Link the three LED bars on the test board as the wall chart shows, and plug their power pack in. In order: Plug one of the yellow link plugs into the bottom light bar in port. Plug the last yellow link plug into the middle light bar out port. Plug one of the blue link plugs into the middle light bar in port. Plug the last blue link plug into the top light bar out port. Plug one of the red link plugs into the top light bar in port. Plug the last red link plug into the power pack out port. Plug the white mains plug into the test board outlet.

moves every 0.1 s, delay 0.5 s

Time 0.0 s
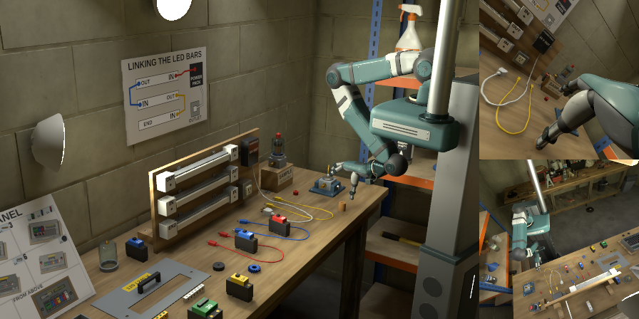C519 R593676674466588533443453568096t515488623i521606624m504606625e588580686

hold
Rm500498500
Ri498500500m500481499
Ri496500500m500456485
Ri495500500m501446462
Rm502460457
Ri498500500m502484470
Rm501496488
Rm500499494
Rt500501500i500499500m500500495
R497495503t500512501i500489501
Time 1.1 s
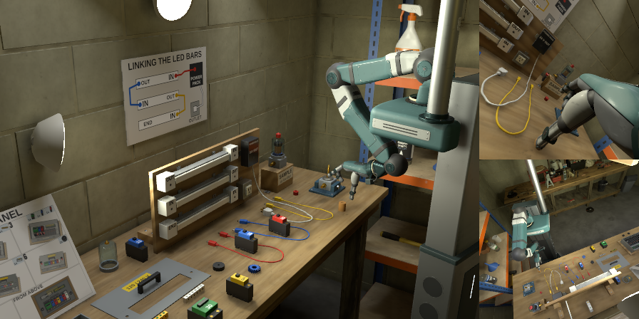C519 R593676674466588533443453568076t515488623i517605624m505552598e588580686

R491488509499500499500t500513501i500487501
R488477514498501499500t500514501i500486501
R487468517498502501500t500513500i500486500
R490461522498506507500t500513500i500487500
R494457529499511515500t500513500i500488500
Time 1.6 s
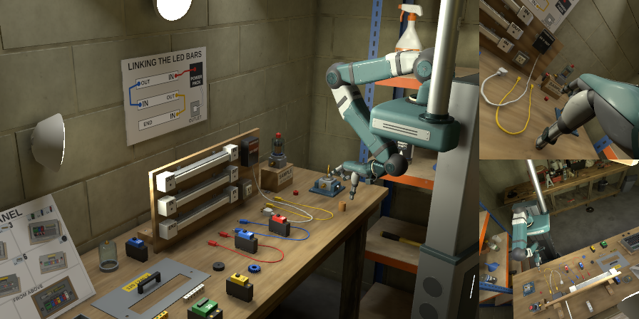C519 R593676674466588533443453568069t515489623i516603624m506544575e588580686

R498460535497515519500t500511500i500489500
R501469538492517519500t500509500i500495500
R504476538488518518500t500498500i500499500
R506480537486518517500t501508498i501488498m500500499
R507482537486517517500t500503500i500498500m500500501
